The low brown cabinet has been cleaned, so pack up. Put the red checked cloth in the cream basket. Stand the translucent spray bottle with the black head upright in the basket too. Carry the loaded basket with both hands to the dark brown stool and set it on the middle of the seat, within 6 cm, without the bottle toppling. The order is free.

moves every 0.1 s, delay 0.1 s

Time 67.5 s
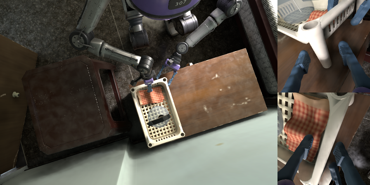C586 R515790278512592462472540587044e435733330 L536798286454531416412500548060e618755382

hold
L500500500
hold
R500499500500500500460 L500500500500499500460
R500499500500500500460 L500500500500499500460
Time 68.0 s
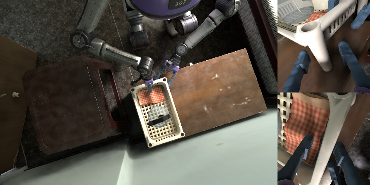C586 R515792278512591461472540587044e435733330 L535799284454531416412500548060e616755382

R500500500500500500460 L500500500500500500460
R500500500500500500478 L500500500500500500460
L500500500500500500478
hold
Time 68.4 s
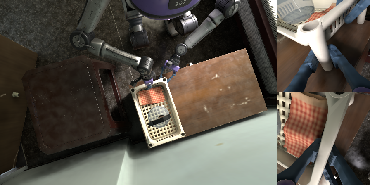C586 R515792278512592462472540587003e435733330 L536799284455531416412500547016e616755382

hold
hold
R500494500 L500494501500501500500
R500487500500502500500 L500487501500502500500
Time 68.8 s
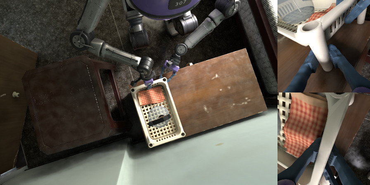C586 R515792278512592462471540587003e435733330 L536799284455531416412500547015e616755382

R500479501499504500500 L500479500500503499500
R501472501498504500500 L500473499499504499500
R501465501498505500500 L500466499499506500500
R501460502499506500500 L500461500500507500500
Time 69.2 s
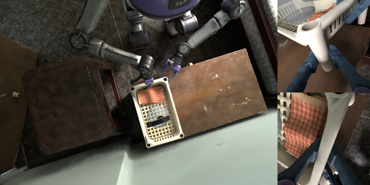C586 R515784279510592463475539589003e435731329 L536790284452532418413499550015e623750377

R499455502498507500500 L498456500500508500500
R496453503498507501500 L495454500499508500500e523463471
R491455504498508501500 L490456501499509500500e517454465
R486459505498509501500 L484459502500510500500e509441458
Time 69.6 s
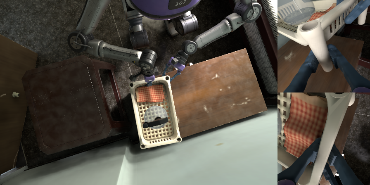C586 R514766281507593463484537591003e435728325 L535772284444532424419498558015e634737365

R480465507498509501500 L478466503500510500500e498437458
R475470508498509501500 L473472504500510500500e487443464
R470477508498509501500 L468479505500510499500e481456473
R467483508498508501500 L465484505500510499500e475468479
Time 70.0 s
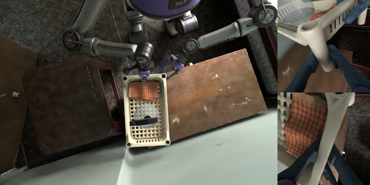C586 R505750284502593464497536593003e430722324 L527757285435533432427497569015e634712348

R465488509498508501500 L463491506500509499500e472478484
R464492509498508501500 L462494506500509500500e470485487
R463495508498507501500 L461497506500508500500e467489489
R463496508498507501500 L460499506500508500500e464487490
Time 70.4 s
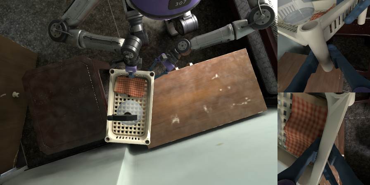C586 R490746289498594465508535593003e418713332 L512752287427534441437497577015e622701341

R462496508498508502500 L460499507499508500500e465491493
R463496508498507502500 L460499507500508499500e466497496
R463496508499507501500 L460499506500508499500e464496497
R464496507498507502500 L460499507500508500500e465498499
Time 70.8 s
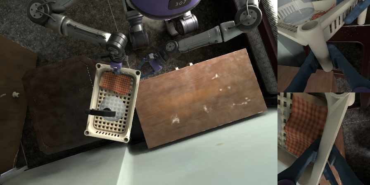C586 R474745293494594466518534592003e404695344 L495752288421534450445496584015e608698338

R466496506498506502500 L463499506499507500500e468503501
R469497506498506502500e498450522 L466500506499506499500
R474501505498505502500 L471504506499505499500
R479506503498503502500 L476509505500504500500
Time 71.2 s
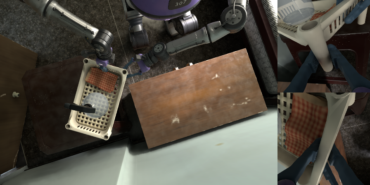C586 R459745296491594468527533590003e400668355 L479752290416535458453495588014e594699338

R485510501498502502500 L484513504500503500500
R491511500 L489514504e493525509
R494510500 L493512504
R497507499 L496509504500502500500
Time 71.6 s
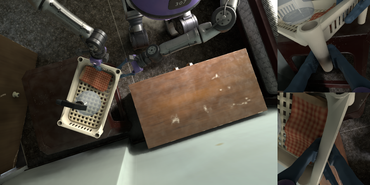C586 R452750298488594468529534589003e401662358 L472757291415534460456496590014e588708341

R498503499 L498505503
hold
R499499498
hold
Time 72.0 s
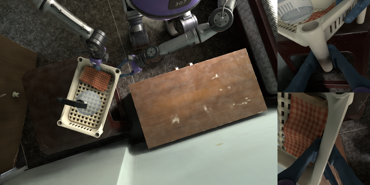C586 R452752298488594468529535589003e401663358 L472759291415534460456497590014e587711342

L500500500500500500500
hold
hold
hold
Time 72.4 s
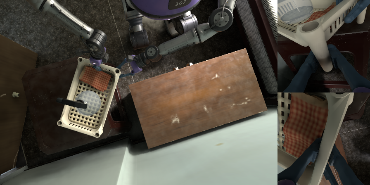C586 R452752298488594468529535589003e401663358 L472759291415534460456497590014e587711342

L500500500
hold
hold
hold
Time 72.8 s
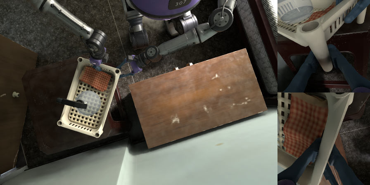C586 R452752298488594467529535589003e401663358 L472759291415534460456497590014e587711342

L500500500500500500540
L500500500500500500540
L500500501500500500540
L501500501500500500540
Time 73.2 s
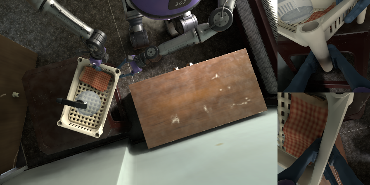C586 R451752298488594467529535589003e401663358 L472759291415534460456497590016e587711342

L501500499500500500524
hold
hold
hold
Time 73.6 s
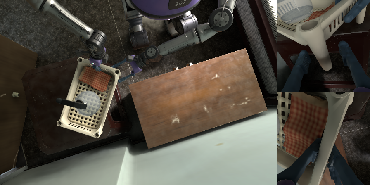C586 R451752297488594467529535589003e401663358 L472759291415534460456497590060e587711342

R495499500499499500500 L504498504
R490499499499497500500 L509496508501501500500
R484498498500496500500 L517493510e520484492
R479498497500495500500 L525490510e526477490
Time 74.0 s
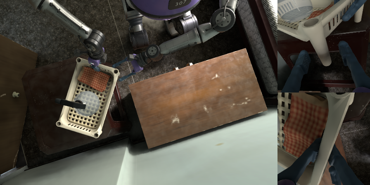C586 R449752297489594467527535590003e401660359 L473758293415534461457496590060e590709341

R474498496499493500500 L529488511e530475491
R469498496499491500500 L531486510
R465499495500490500500 L533485508e532477496
R463499494500490500500 L533485507e531476498
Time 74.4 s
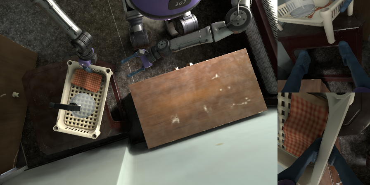C586 R438752296493594466517535592003e404650364 L486753297415534461457496590060e603699338

R462499494499490501500 L533486505
R461498493499489501500 L533486504e531479502
R463497492499490501500 L531485504e528479503
R465498492499491501500 L528487503e527486505
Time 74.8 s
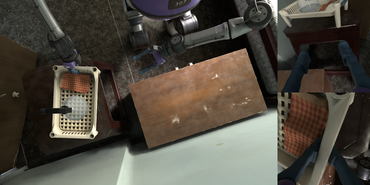C586 R421752293499594466501534594003e407643367 L501747300415534461457496590060e616689337

R469499493499492501500 L524489502e525491506
R472500494498493501500 L519491501e522493506
R476502495497494501500 L514494502e514496504
R480503496497495501500 L508496501e509499503
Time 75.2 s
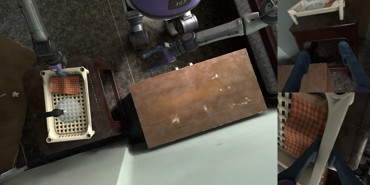C586 R408752290504593465489536593003e403649371 L512742301415534461457496590060e627684340

R484504498497497501500e498503501 L504498500e505500502
R488504499496498501500e497508503 Le502500501
R491503499497499500500e497508505
R494501499
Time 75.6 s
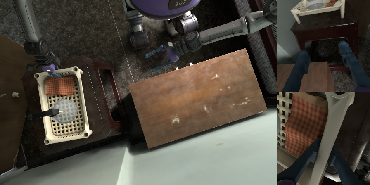C586 R400754289506592461484539591003e401653373 L514741301415534461457496590060e629683341

R497500500499500500500
hold
R500499500
hold
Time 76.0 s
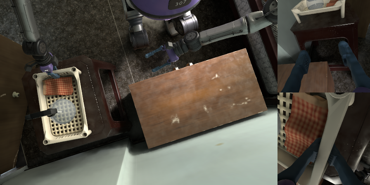C586 R399754288506592460483540590003e401654373 L514740301415534461457496590060e629683341

R500500500500500499538
hold
R500500500499500500500
R501499500
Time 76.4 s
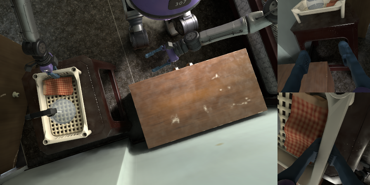C586 R398754288507592461483540590003e400655373 L514740301415534461457496590060e629683341

hold
hold
hold
hold
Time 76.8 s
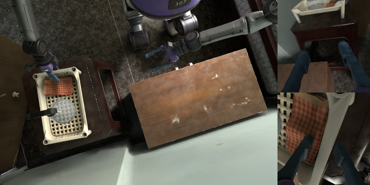C586 R399754288506591460483540590044e401655373 L514740301415534461457496590060e629683341

R499493503
R499484507
R499472512
R500464515
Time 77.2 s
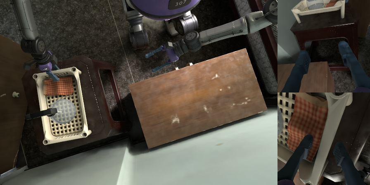C586 R398751290506591460483540590044e401653376 L514740301415534461457496590060e629683341

R502461516
R505461515
R506467512e511484521
R507474509e509487515
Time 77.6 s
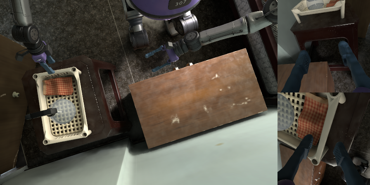C586 R399734296506591460483541590044e405645388 L514740301415534461457496590060e629683341

R506482506e506492510
R503488504e504496507
R501495502
hold
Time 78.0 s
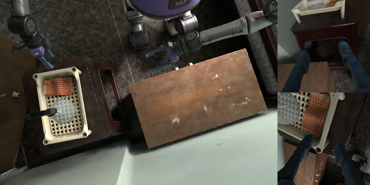C586 R402725300506591460483541590044e408641393 L514740301415534461457496590060e629683341

hold
hold
hold
hold
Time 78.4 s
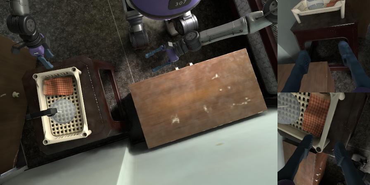C586 R402725300507591460483541590044e408641394 L514740301415534461457496590060e629683341

hold
hold
hold
hold
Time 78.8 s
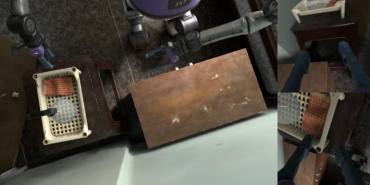C586 R402725300507591460483541590044e408641394 L514740301415534461457496590060e629683341

done
